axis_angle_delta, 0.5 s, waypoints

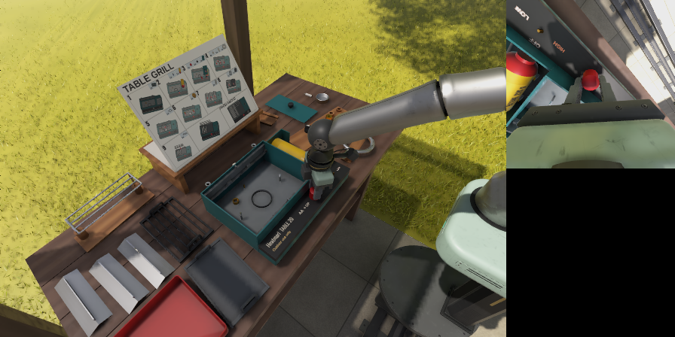R 483 315 104, 0 0 -100, -77 64 0, 32. Base. Camera 259 778 775, 48 -46 -75, -74 -66 -7

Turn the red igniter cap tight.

position: 0.1 0.0 0.1; rotation: -0.02 0.00 -1.00 25.0; gripper: 2.5
base: 0.0 0.0 0.0
